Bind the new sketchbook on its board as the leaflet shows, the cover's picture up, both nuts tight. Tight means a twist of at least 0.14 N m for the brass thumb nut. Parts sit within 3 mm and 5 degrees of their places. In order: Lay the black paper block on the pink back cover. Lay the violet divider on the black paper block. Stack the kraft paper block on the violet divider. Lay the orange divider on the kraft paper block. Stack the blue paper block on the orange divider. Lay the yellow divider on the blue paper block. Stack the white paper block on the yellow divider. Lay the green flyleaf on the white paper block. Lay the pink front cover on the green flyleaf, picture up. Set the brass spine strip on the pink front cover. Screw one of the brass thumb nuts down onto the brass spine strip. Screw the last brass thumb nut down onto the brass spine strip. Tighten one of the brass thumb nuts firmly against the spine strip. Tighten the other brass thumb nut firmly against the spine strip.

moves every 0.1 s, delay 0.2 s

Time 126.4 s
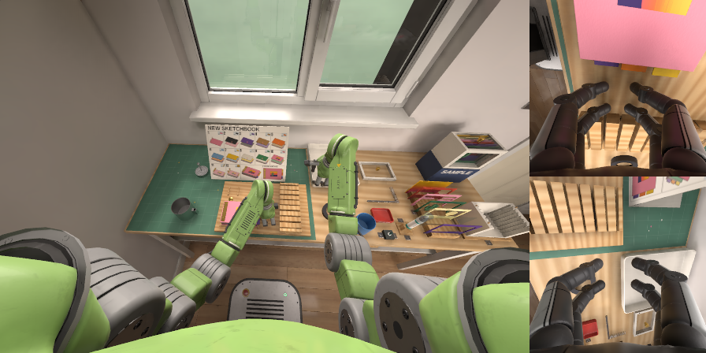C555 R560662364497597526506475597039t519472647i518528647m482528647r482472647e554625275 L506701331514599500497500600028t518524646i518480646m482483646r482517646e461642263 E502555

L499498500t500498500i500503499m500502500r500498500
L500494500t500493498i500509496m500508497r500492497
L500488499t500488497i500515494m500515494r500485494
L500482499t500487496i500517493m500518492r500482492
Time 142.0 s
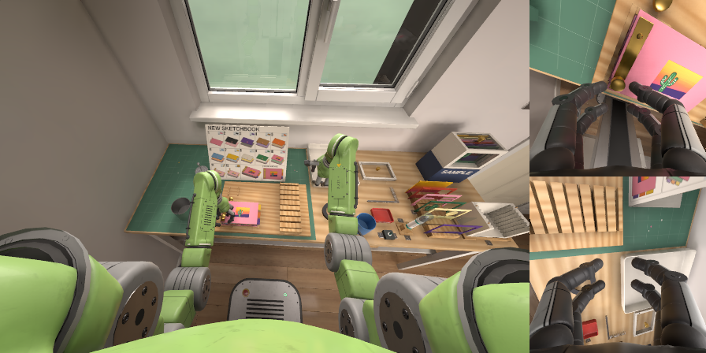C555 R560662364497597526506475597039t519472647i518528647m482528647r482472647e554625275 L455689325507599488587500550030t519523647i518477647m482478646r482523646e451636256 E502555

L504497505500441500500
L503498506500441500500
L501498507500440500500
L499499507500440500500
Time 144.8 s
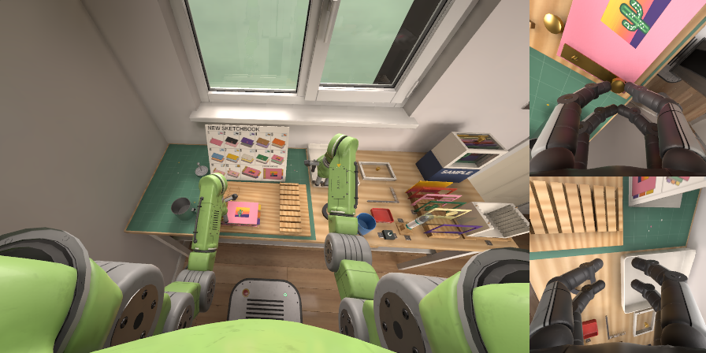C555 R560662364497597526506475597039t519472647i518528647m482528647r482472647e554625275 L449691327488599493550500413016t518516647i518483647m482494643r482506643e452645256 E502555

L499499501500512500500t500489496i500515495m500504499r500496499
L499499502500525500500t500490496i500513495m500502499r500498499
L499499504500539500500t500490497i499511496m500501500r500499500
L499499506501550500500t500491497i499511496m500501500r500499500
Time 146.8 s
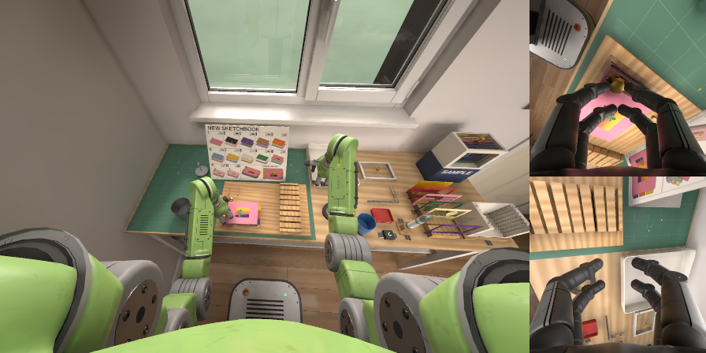C555 R560662364497597526506475597039t519472647i518528647m482528647r482472647e554625275 L456691331513599506457500590018t518516647i518482647m482492644r482508644e451643250 E502555

L498500491500556500500i498509497
L497500492500557500500i498509497
L496499492500557500500i498509497
L495499493500557501500i498509497
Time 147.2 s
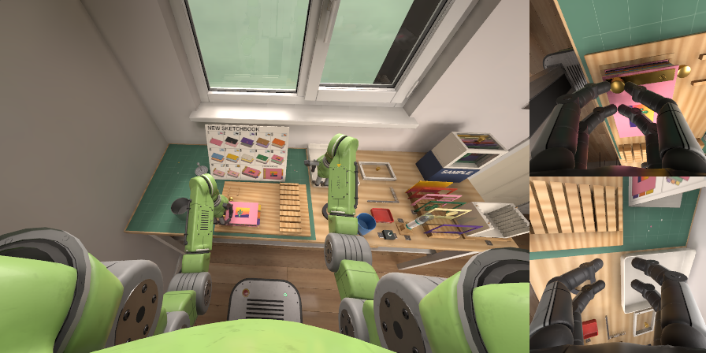C555 R560662364497597526506475597039t519472647i518528647m482528647r482472647e554625275 L456691327514599495534500594017t518516647i518482647m482492644r482508644e451641253 E502555

L493500494500557501500i498509497
L493499496500556500500i498509497
L492499497500555500500i498508497
L493499499500549500500t500497499i499504499
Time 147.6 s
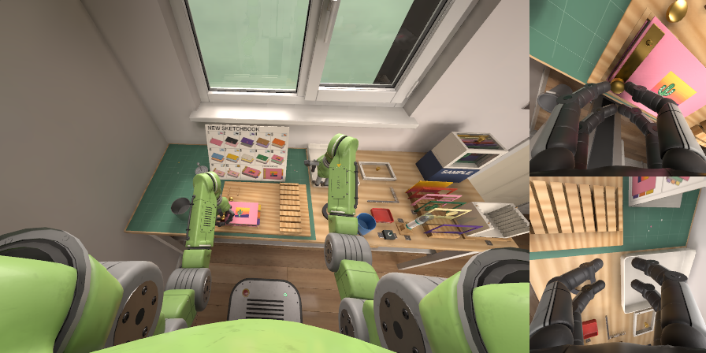C555 R560662364497597526506475597039t519472647i518528647m482528647r482472647e554625275 L454691325504599486595500532017t518516647i518483647m482492644r482508644e451636256 E502555

L494499499500539500500t500501500i500499500
L496499500500525500500m500499500r500501500
L498500499500512500500t500501500i500499500m500498500r500502500
Lt500502500i500498500m500497500r500503500
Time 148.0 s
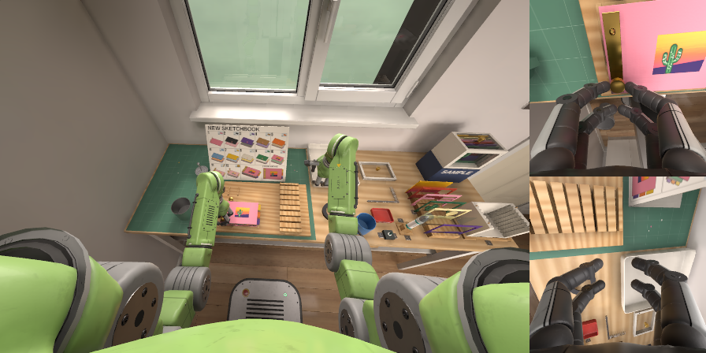C555 R560662364497597526506475597039t519472647i518528647m482528647r482472647e554625275 L451691325497599486597500476020t518518648i518481647m482492644r482508644e452633256 E502555

L500500499t500503499i500497499m500496500r500504500
Lt500506500i500494500m500490502r500510502
Lt500504499i500496500m500490502r500510502
Li500499500m500491502r500509502
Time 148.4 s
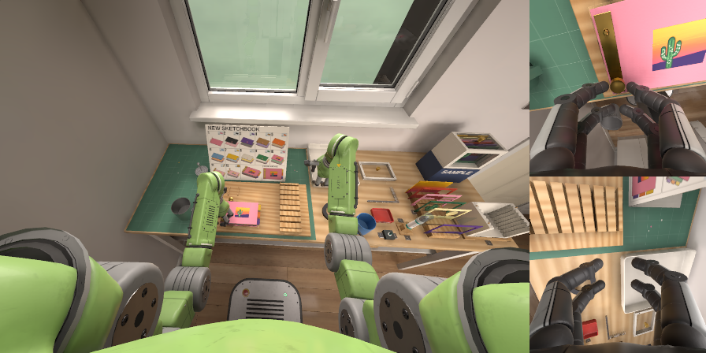C555 R560662364497597526506475597039t519472647i518528647m482528647r482472647e554625275 L451691325496599486596500473025t518520647i518479646m482488644r482512644e452633256 E502555

L500499499501498500500
L501498499500491500500m500497501r500503501
L502497499500481500500
L504496499500466500500
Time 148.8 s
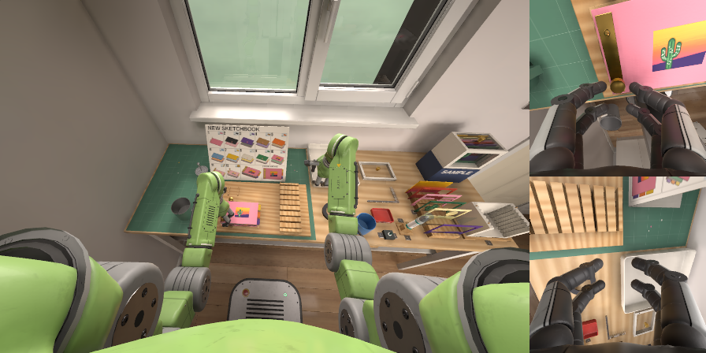C555 R560662364497597526506475597039t519472647i518528647m482528647r482472647e554625275 L451691324497599486598500478031t518523646i518477647m482478646r482522646e452633256 E502555

L506495499500453500500
L507495501500445500500
L507495503500442500500
L506496504500441500500
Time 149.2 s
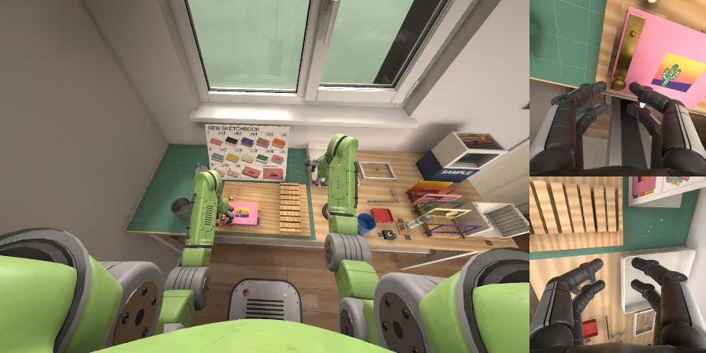C555 R560662364497597526506475597039t519472647i518528647m482528647r482472647e554625275 L454690325505599487593500537031t518523646i518477647m482478646r482522647e451635256 E502555

L505497505500441500500
L504499505500440500500
L502499506500440500500
L501500507500440500500
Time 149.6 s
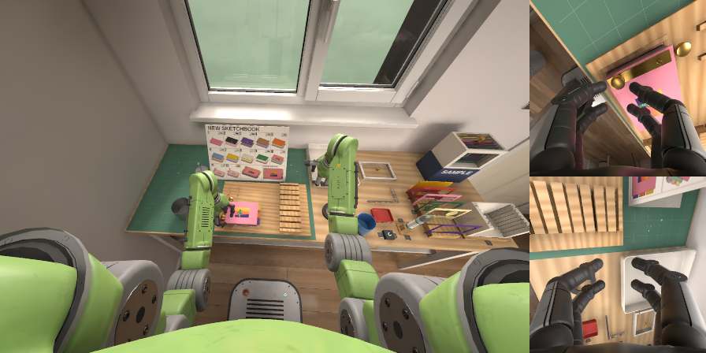C555 R560662364497597526506475597039t519472647i518528647m482528647r482472647e554625275 L456689327513599495535500594031t518523646i518477647m482478646r482522647e451639254 E502555

L499500507500441500500
L498501506500441500500
L496502506500441500500
L494505505500440500500
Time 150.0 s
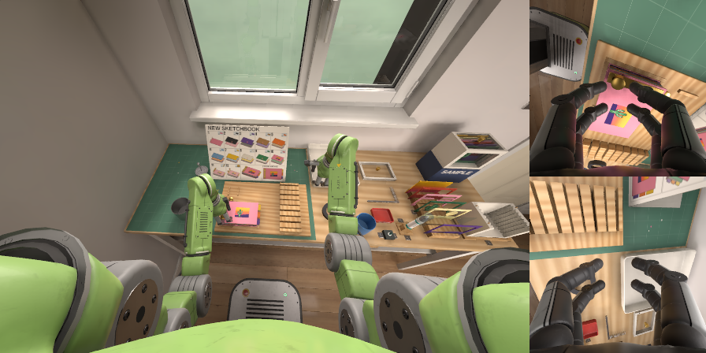C555 R560662364497597526506475597039t519472647i518528647m482528647r482472647e554625275 L456689331513599506454500589031t518523646i518477647m482478646r482522647e451643251 E502555

L493505504501440500500
L493505502501440500500
L493503500500442500500t500497500i500503500m500503500r500497500
L493502499500448500500t500491500i500509500m500508500r500491500
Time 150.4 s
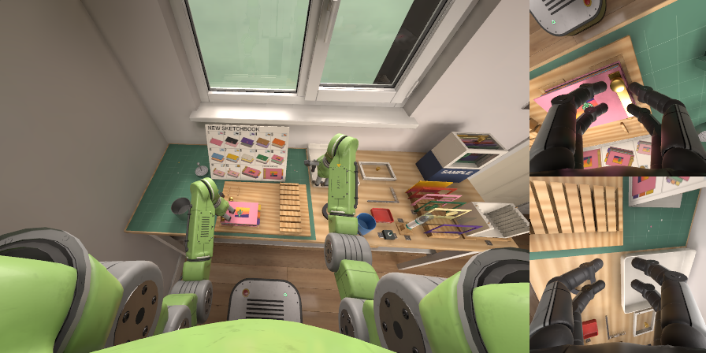C555 R560662364497597526506475597039t519472647i518528647m482528647r482472647e554625275 L454691333505599513406500535031t518523646i518477647m482478646r482522647e452644249 E502555

L495500499500457500500t500498500i500502500m500502500r500498500
L497500499500472500500t500495499i500508498m500508498r500492498
L498500498500486500500t500491496i500515494m500514494r500486494
L499500498500495500500t500485495i500521492m500520492r500480492
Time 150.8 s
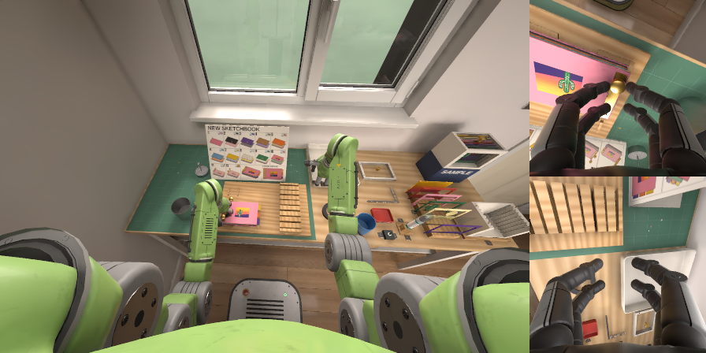C555 R560662364497597526506475597039t519472647i518528647m482528647r482472647e554625275 L451691333495599513406500465021t518518646i518482646m482483646r482517646e452645249 E502555

Lt500487495
L500499499500500500500t500487495m500509497
hold
L500499499500502500500t500489495i500518493m500507497r500493497
L501499499500508500500t500491497i500515495m500504499r500496499
L502499499500518500500t500492497i500513495m500502499r500498499
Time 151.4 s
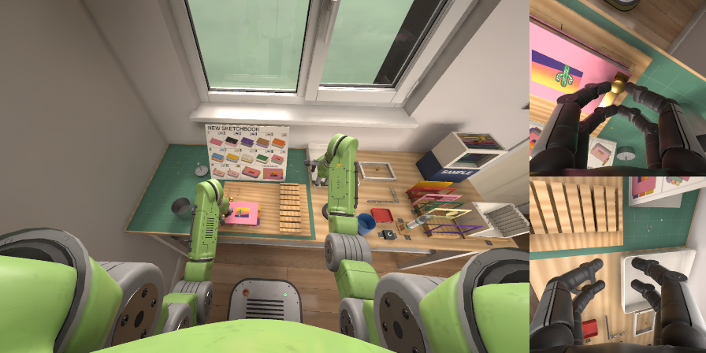C555 R560662364497597526506475597039t519472647i518528647m482528647r482472647e554625275 L450692333495599513408500461017t518516646i518484646m482494643r482506642e452645249 E502555

L504499499500533500500t500493498i500511496m500501500r500499500
L506499499500545500500t500494498i500510497m500499500r500499500
L507499498500552500500i500509497r500501500
L507499497500555500500t500494498m500499500
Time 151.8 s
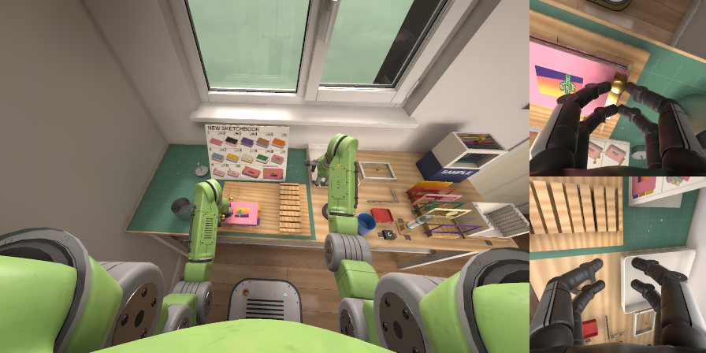C555 R560662364497597526506475597039t519472647i518528647m482528647r482472647e554625275 L452692333499599514400500493017t518517646i518484646m482493643r482507643e452645248 E502555

L506499496500557500500i500508497r500501500
L505499495500557500500t500495498
L504499493500557500500m500499500
L503499493500556500500
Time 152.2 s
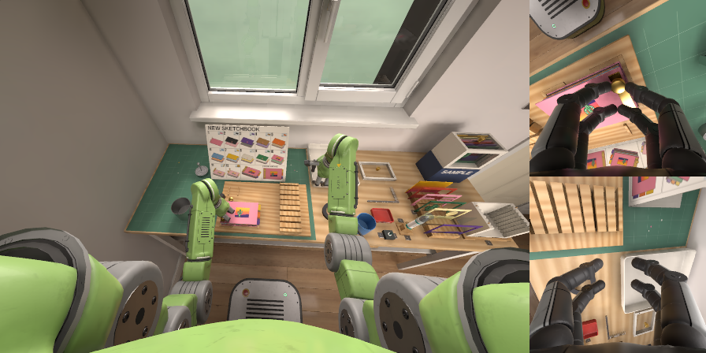C555 R560662364497597526506475597039t519472647i518528647m482528647r482472647e554625275 L455691332509599510424500565018t518517646i518483646m482492643r482508643e451644250 E502555

L502499492500557500500
L501499492500557500500m500499501r500501501
L499499492500557500500e500497509
L497499492500557500500
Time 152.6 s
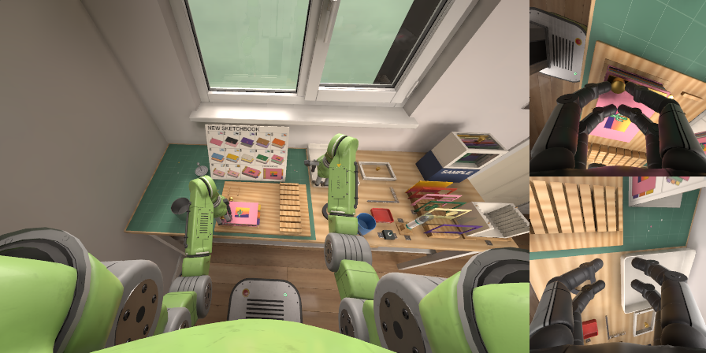C555 R560662364497597526506475597039t519472647i518528647m482528647r482472647e554625275 L456691329514599500494500600018t519517646i518483646m482491643r482508643e451642253 E502555

L496499493500557500500
L495499493500557500500
L495500494500557500500
L494500495500557500500
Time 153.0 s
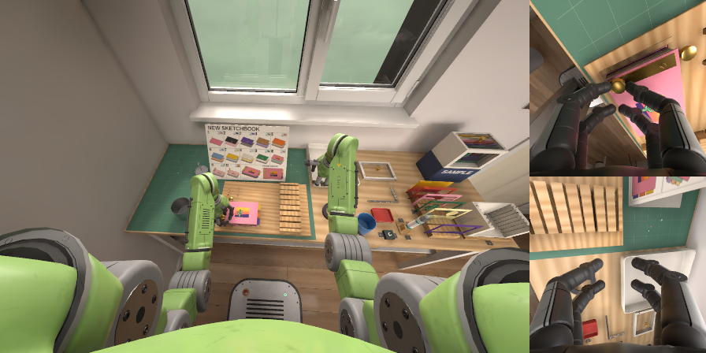C555 R560662364497597526506475597039t519472647i518528647m482528647r482472647e554625275 L455691326510599490567501574018t519517646i518483646m482490644r482509644e451639256 E502555

L493499496500557500500
L493499498500554500500
L494500499500547500500
L495500500500536500500t500496499i500505499
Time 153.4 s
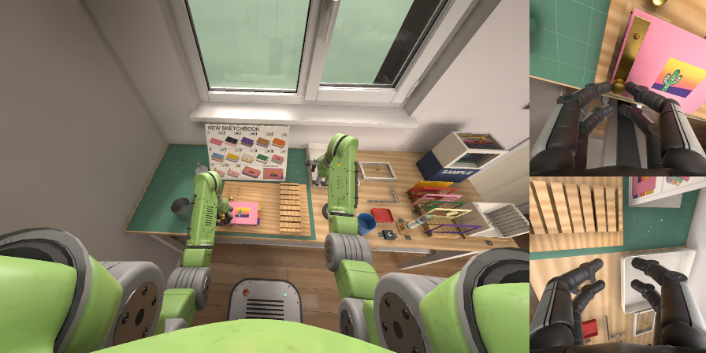C555 R560662364497597526506475597039t519472647i518528647m482528647r482472647e554625275 L452691324500599486600500504018t519517646i518484646m482490644r482509644e452635256 E502555

L497499500500521500500t500499500i500501500e500494500
L499499500500510500500t500501500i500499500m500499500r500501500
Lt500501500m500498500r500502500
L500500499t500502499i500498499m500497500r500503500
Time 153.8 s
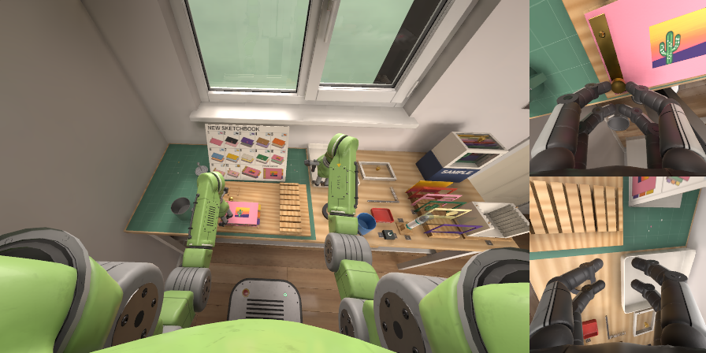C555 R560662364497597526506475597039t519472647i518528647m482528647r482472647e554625275 L450692325494599487593500462019t519518647i518483647m482490644r482509644e452634256 E502555

Lt500503500i500498500m500497500r500503500
Lt500505500i500496500m500492501r500508501
Lt500502500m500491501r500509501
L500499499i500497500m500492501r500508501
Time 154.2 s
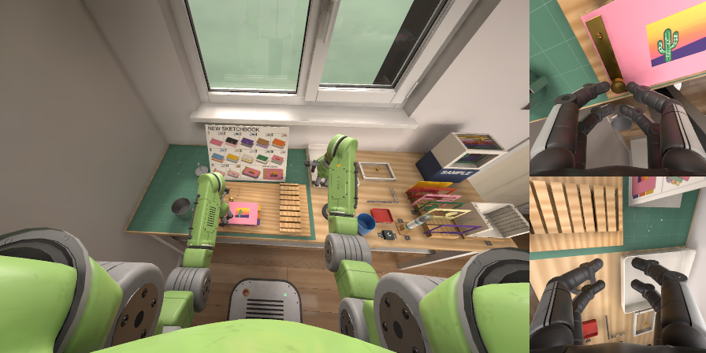C555 R560663364497597526506475597039t519472647i518528647m482528647r482472647e554625275 L450692325494599487592500460024t519521646i518481646m482487644r482512644e452634256 E502555

L500495499500498500500t499500500m500495501r500505501
L501490500500495500500r500503501
L502488502500486500500r500502501
L504489504500475500500
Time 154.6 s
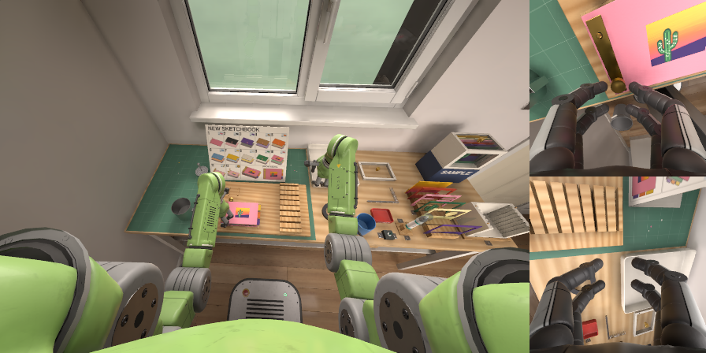C555 R560663364497597526506475597039t519472647i518528647m482528647r482472647e554625275 L450691325494599487592500461029t519523646i518477646m482478646r482521646e452633256 E502555

L506492508500465500500
Re500501501 L507495510500458500500e499498513
L508498511500455500500
L508498512500455500500
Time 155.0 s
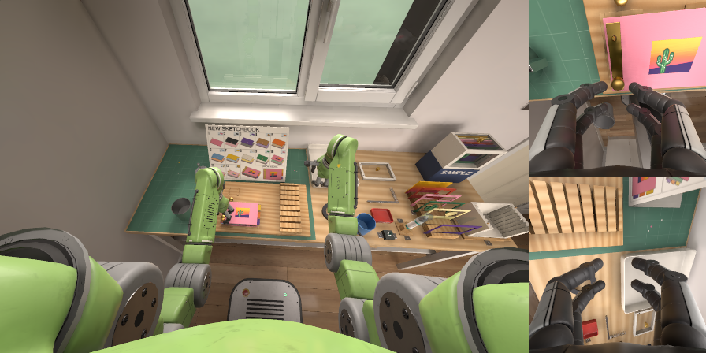C555 R560663364497597526506475597039t519472647i518528647m482528647r482472647e554625275 L453687327499599486600500499030t518523646i518477646m482478646r482522646e452633260 E502555

L508499513500455500500
L506498514501455500500
L506498514501455500500
L505498515501455500500
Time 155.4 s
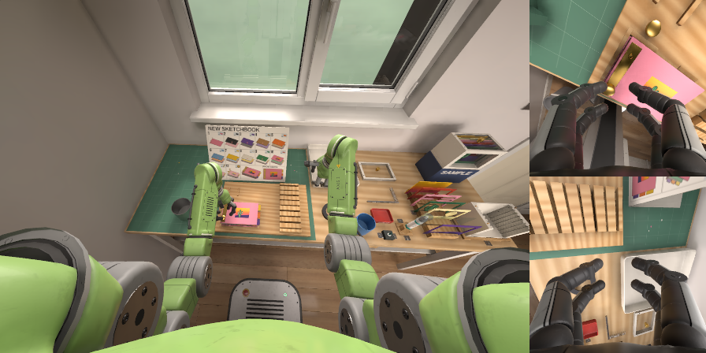C555 R560663364497597526506475597039t519472647i518528647m482528647r482472647e554625275 L456687332507599487585501552030t518523646i518477646m482478646r482522646e452635263 E502555

L505499515500454500500
L504498516500454500500
L503498516501455500500
L502498517501455500500
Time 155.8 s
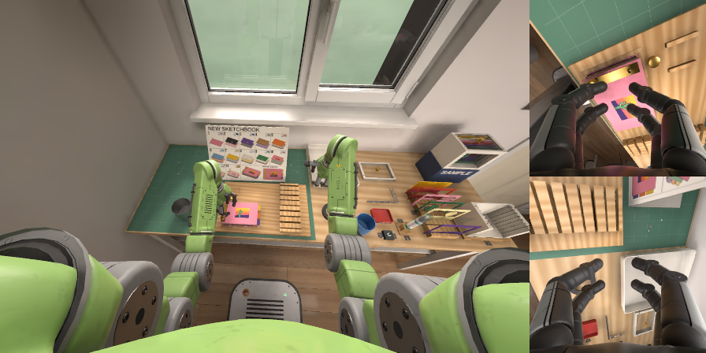C555 R560663364497597526506475597039t519472647i518528647m482528647r482472647e554625275 L458687339513599494537501593030t518523646i518477646m482478646r482522646e451638266 E502555

L501499516500455500500
L500498516500455500500
L499498515501455500500
L498498515501455500500
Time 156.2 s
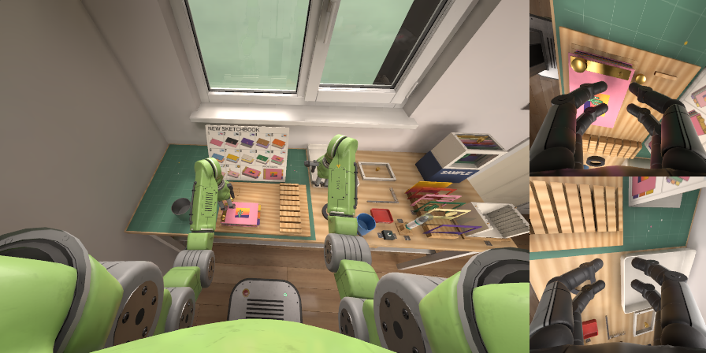C555 R560663364497597526506475597039t519472647i518528647m482528647r482472647e554625275 L459686346513599503475501597030t518523646i518477646m482478646r482522646e451640268 E502555

L498498514500455500500
L497498514500454500500
L496498513500454500500
L496498512501455500500
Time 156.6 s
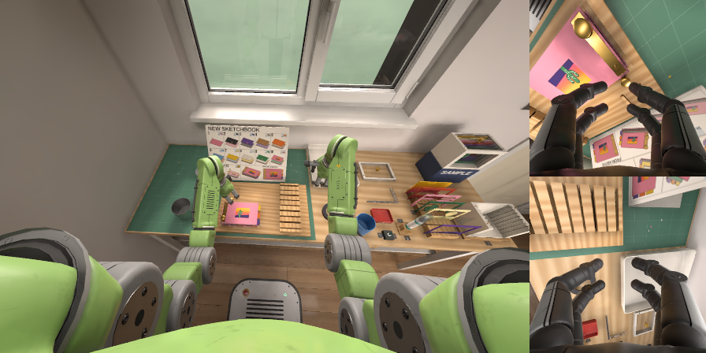C555 R560663364497597526506475597039t519472647i518528647m482528647r482472647e554625275 L458686354508599511417501556030t518523646i518477646m482478646r482522646e452640272 E502555

L496498511501456500500
L496499509500459500500
L497498507500468500500
L498499504500478500500
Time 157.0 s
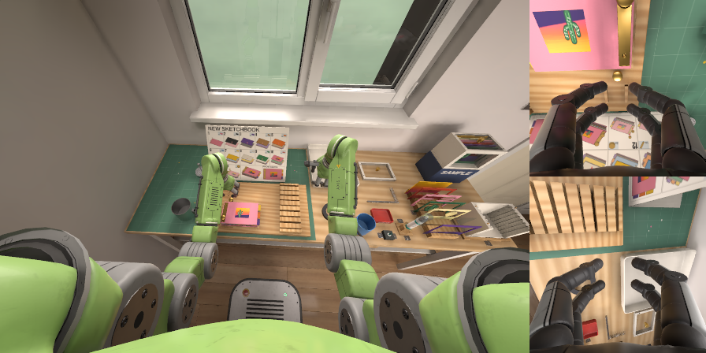C555 R560663364497597526506475597039t519472647i518528647m482528647r482472647e554625275 L457685358501599514400500504030t518523646i518477646m482478646r482522646e453640274 E502555

L499499501500488500500
hold
L500499499
hold
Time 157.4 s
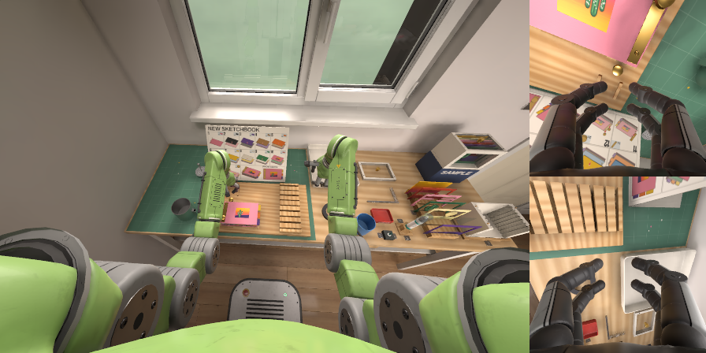C555 R560663364497597526506475597039t519472647i518528647m482528647r482472647e554625275 L455685361496599513405500470030t518523646i518477646m482478646r482522646e453639277 E502555

hold
L500505499
L500511499
L500520499501499500500
L501525500501498500500
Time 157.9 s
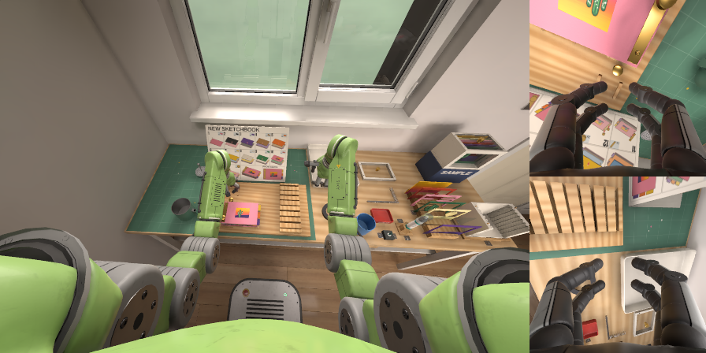C555 R560663364497597526506475597039t519472647i518528647m482528647r482472647e554625275 L456686361496599513405500469030t518523646i518477646m482478646r482522646e453639277 E502555

L500526499
L500523499
L500518499
L500513499t500498500i500502500m500501500r500497500
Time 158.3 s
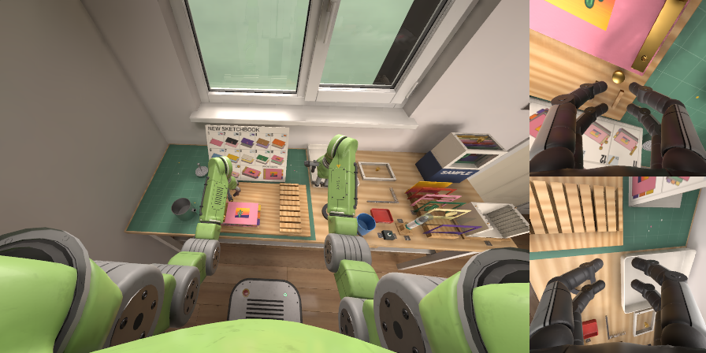C555 R560663364497597526506475597039t519472647i518528647m482528647r482472647e554625275 L456695361496599513405500468030t518523646i518477646m482478646r482522646e454640276 E502555

L500507499t500496500i500504500m500504500r500495500
Lt500496500i500504500
L500501499t500496500i500504500r500496500
Lt500496500i500504500m500504500
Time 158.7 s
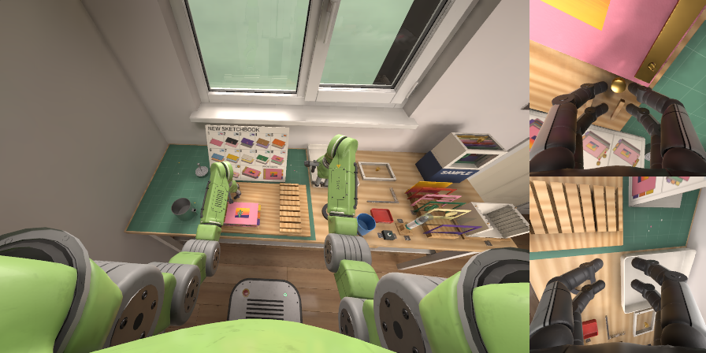C555 R560663364497597526506475597039t519472647i518528647m482528647r482472647e554625275 L456701361496599513405500468026t518521646i518479646m482479646r482520647e453641275 E502555

L499500499t500497499i500505498m500504499r500495498
Lt500492497i500512495m500511496r500488495
Lt500488495i500519492m500516493r500482492
L500498499m500514494
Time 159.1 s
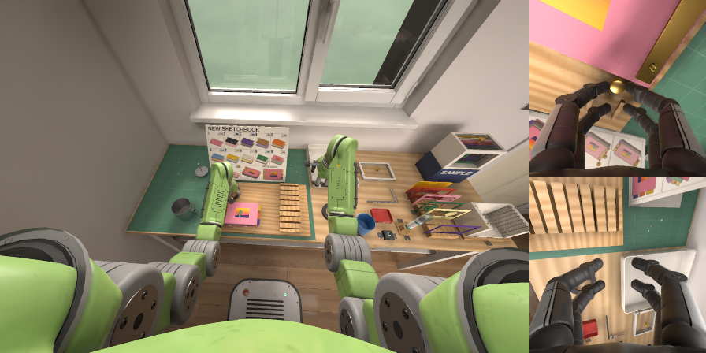C555 R560663364497597526506475597039t519472647i518528647m482528647r482472647e554625275 L456702361496599513405500468019t518517646i518482646m482484645r482514645e453641275 E502555

L501494499i500518493m500508497
L502488499m500502500r500487494
L503480500
L502477499
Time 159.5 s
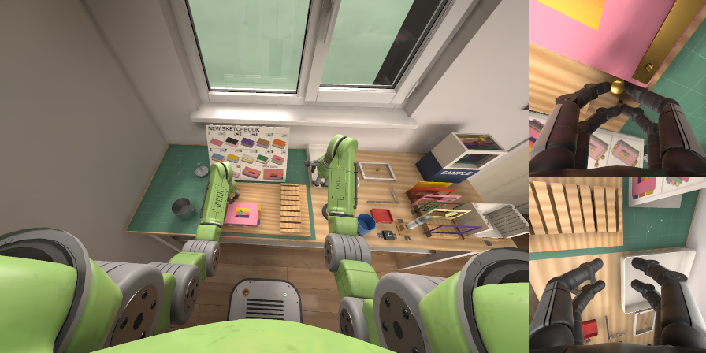C555 R560663364497597525506475597039t519472647i518528647m482528647r482472647e554625274 L456701361496599513405500467016t518516646i518483645m482498640r482509644e454641275 E502555

L500480499t500491497i500514495m500501500r500493497
L499486499t500495498i500508498m500496502r500499500
L499493500t500496498i500506498m500495502r500502500
L500497500
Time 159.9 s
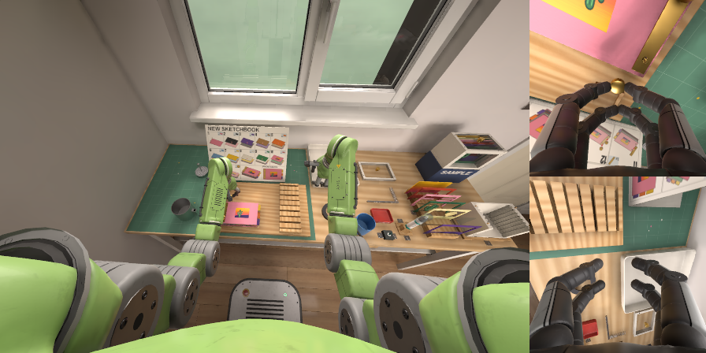C555 R560663364497597526506475597039t519472647i518528647m482528647r482472647e554625275 L456693361496599514405500468017t518516646i518483645m482494642r482507643e453640276 E502555

Li500507498
Lr500500501
L500498498
L499495498500499500500
